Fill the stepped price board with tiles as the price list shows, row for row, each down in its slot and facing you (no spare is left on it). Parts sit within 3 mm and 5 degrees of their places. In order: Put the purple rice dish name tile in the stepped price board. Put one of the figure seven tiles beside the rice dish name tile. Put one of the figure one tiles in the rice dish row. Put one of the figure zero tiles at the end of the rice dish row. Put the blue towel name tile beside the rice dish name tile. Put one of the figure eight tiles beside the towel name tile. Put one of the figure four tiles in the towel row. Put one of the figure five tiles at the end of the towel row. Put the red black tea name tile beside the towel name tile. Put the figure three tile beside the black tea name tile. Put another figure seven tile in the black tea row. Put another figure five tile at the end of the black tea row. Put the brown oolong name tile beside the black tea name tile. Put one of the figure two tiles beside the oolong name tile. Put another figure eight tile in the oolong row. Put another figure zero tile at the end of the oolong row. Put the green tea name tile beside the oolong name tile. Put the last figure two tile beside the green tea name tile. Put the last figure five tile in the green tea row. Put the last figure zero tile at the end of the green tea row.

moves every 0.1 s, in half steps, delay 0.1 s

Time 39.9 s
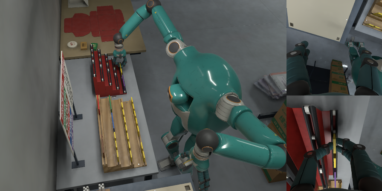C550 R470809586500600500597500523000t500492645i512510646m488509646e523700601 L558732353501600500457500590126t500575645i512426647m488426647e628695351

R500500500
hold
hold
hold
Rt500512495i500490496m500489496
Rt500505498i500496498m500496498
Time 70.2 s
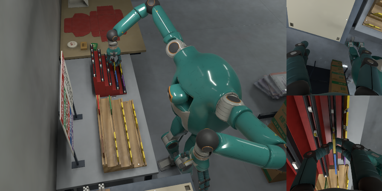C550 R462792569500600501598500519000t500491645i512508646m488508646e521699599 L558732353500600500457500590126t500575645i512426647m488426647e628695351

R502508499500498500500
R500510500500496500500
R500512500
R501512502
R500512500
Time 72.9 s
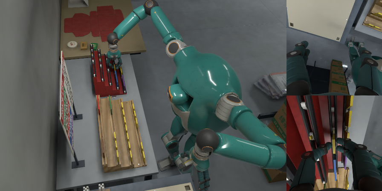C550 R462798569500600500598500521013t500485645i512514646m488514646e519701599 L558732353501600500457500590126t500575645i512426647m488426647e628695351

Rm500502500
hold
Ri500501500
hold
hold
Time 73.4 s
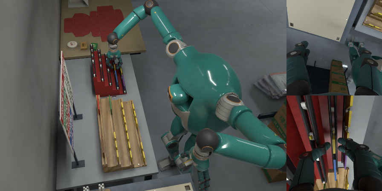C550 R462798569500600500598500521018t500482645i512517646m488517647e519701599 L558732353500600500457500590126t500575645i512426647m488426647e628695351

R500484500
R499464498
R500444489
R502436478
R504444455
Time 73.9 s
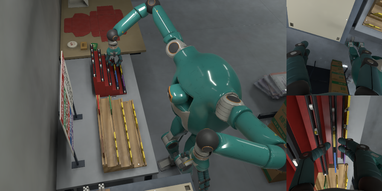C550 R462789568499600500598501521019t500482645i512518646m488517647e522698599 L558732353500600500457500590126t500575645i512426647m488426647e628695351

R505460434
R507480412
R508494396
R509502389500502500500
R509504389
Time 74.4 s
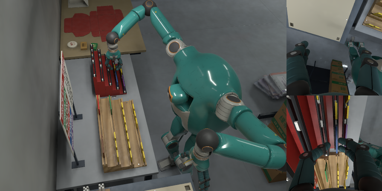C550 R464782546500600500598500521019t500482645i512518646m488517647e516701597 L558732353501600500457500590126t500575645i512426647m488426647e628695351

R510506391
R509506389e427548449
R509508389e428542442
R509506389
R512508391
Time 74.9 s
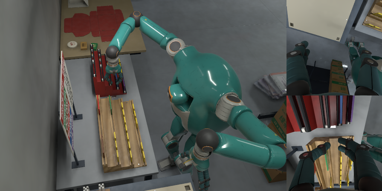C550 R467783516500600500598500521019t500482645i512518646m488517647e498714586 L558732353501600500457500590126t500575645i512426647m488426647e628695351

R511504389
R510506391
R511506389
R510506391
R512506391
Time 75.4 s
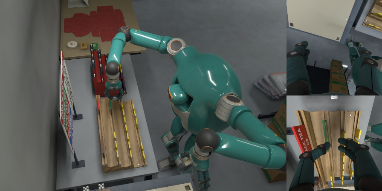C550 R470784486500600501598500521019t500482645i512518646m488517647e481724563 L558732353501600500457500590126t500575645i512426647m488426647e628695351

R510506391498502501500
R511506389e483510393
R512506391
R511506389
R512508391499500498500
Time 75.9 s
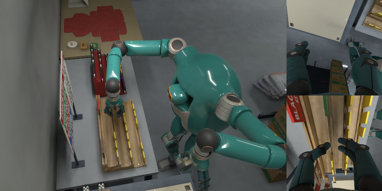C550 R472786453500600500598500520019t500482645i512518646m488517647e475729528 L558732353501600500457500590126t500575645i512426647m488426647e628695351

R512506391
R512506391
R511506393
R511506406
R509506424
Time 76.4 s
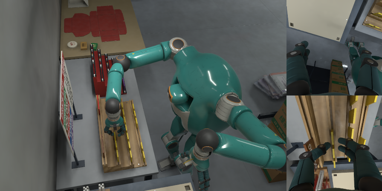C550 R475788427501600500598499520019t500482645i512518646m488517647e479730504 L558732353501600500457500590126t500575645i512426647m488426647e628695351

R505508451
R501508476
R500506494
hold
R500502500
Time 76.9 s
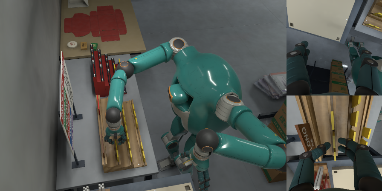C550 R476789418500600500598500520019t500482645i512518646m488517647e485730492 L558732353501600500457500590126t500575645i512426647m488426647e628695351

R500502500
hold
hold
R498514501
R498526501t500503500i500496500m500496500
R500530500t500504500m500495500
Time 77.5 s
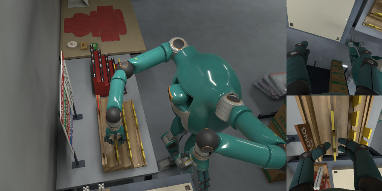C550 R476790418500600500598500520019t500482645i512518646m488517647e485731492 L558732353500600500457500590126t500575645i512426647m488426647e628695351

R500522500i500495500m500495500
R500512500t500504500i500495500m500495500
Rt500504500i500495500m500495500
Rt500504500i500495500m500495500
Rt500504500i500495500m500495500
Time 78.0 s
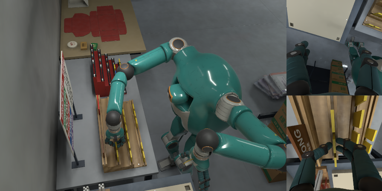C550 R475795418500600500598500520005t500488645i512510647m488510647e485734492 L558732353501600500457500590126t500575645i512426647m488426647e628695351

Rt500499500i500498500m500499500
Rt500505498i500496498m500495498
R500498500t500512494i500492495m500491495
R500484500t500517491i500488494m500488493
R500462500t500516492i500489495m500488494
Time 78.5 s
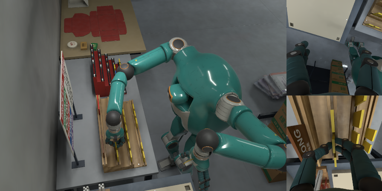C550 R476795418500600500598500520002t500489645i512508646m488508647e485734492 L558732353501600500457500590126t500575645i512426647m488426647e628695351

R500434500
R498416501
R498418511
R497436527
R493456554
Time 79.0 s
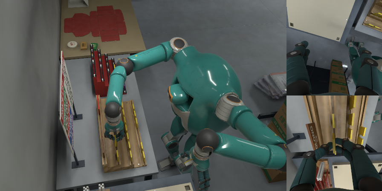C550 R475778418500600500598500520001t500490644i512508646m488508646e484724493 L558732353500600500457500590126t500575645i512426647m488426647e628695351

R490474581
R489490600
R488498609
R488502614
R487502612
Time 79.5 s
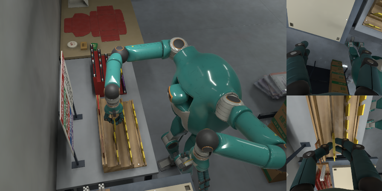C550 R473772441500600500598500520001t500490644i512508646m488508646e476722515 L558732353501600500457500590126t500575645i512426647m488426647e628695351

R487504612
R489504611
R488502614
R488502614
R488504614
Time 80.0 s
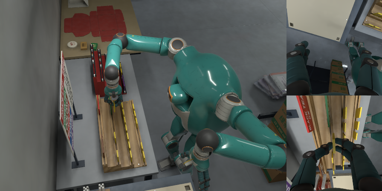C550 R470773471500600499598500520001t500490644i512508646m488508646e476722546 L558732353500600500457500590126t500575645i512426647m488426647e628695351

R489504611
R489502611
R489502611
R489502611
R488502614
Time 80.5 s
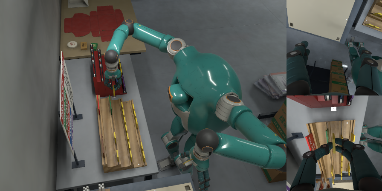C550 R467774502501600500598499520001t500490644i512508646m488508646e488718574 L558732353500600500457500590126t500575645i512426647m488426647e628695351

R490502613
R488502614503500501500
R490502613
R489502611
R489502611
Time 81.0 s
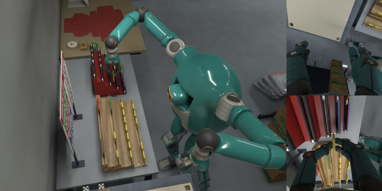C550 R464774532500600500598500520001t500490644i512508646m488508646e507707593 L558732353500600500457500590126t500575645i512426647m488426647e628695351

R489504611
R489502611
R489502611
R488508609500500500500
R491516604
